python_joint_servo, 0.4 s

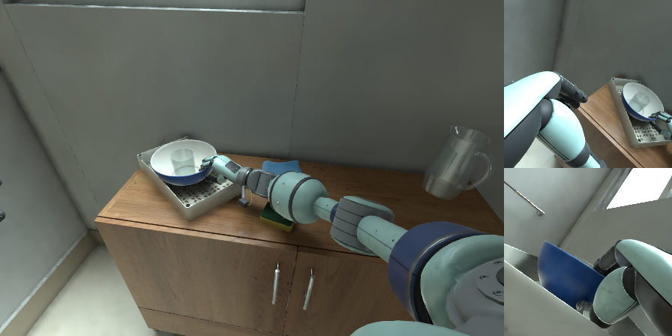R joints 44 35 -48 46 -1 26 54, 759 -320 57, 70 32 -64, 59 25 76, 8, tips 16 36 122, 20 61 124, 4 58 123, -13 61 122. L joints 48 29 -22 117 55 -89 79, 558 93 330, 1 -76 -65, -97 -16 17, 96, tips 15 12 123, 21 -106 124, 4 -106 125, -13 -107 122. Torso joints 431. Camera 121 -50 591, 65 -47 -59, -58 -82 1
right.servo_j([0.765, 0.612, -0.840, 0.798, -0.014, 0.459, 0.934])
right.gripper.move(0.008)
right.move_thumb(0.016, 0.036, 0.122)
right.move_index(0.020, 0.061, 0.124)
right.move_middle(0.004, 0.058, 0.123)
right.move_ring(-0.013, 0.061, 0.122)
left.servo_j([0.831, 0.508, -0.380, 2.045, 0.965, -1.555, 1.373])
left.gripper.move(0.096)
left.move_thumb(0.015, 0.012, 0.123)
left.move_index(0.021, -0.106, 0.124)
left.move_middle(0.004, -0.106, 0.125)
left.move_ring(-0.013, -0.107, 0.122)
torso.move(0.431)

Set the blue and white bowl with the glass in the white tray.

right.servo_j([0.755, 0.634, -0.836, 0.842, -0.011, 0.439, 0.940])
right.gripper.move(0.018)
right.move_thumb(0.015, 0.030, 0.124)
right.move_index(0.021, 0.064, 0.125)
right.move_middle(0.004, 0.064, 0.125)
right.move_ring(-0.013, 0.066, 0.122)
left.servo_j([0.832, 0.508, -0.381, 2.046, 0.964, -1.556, 1.374])
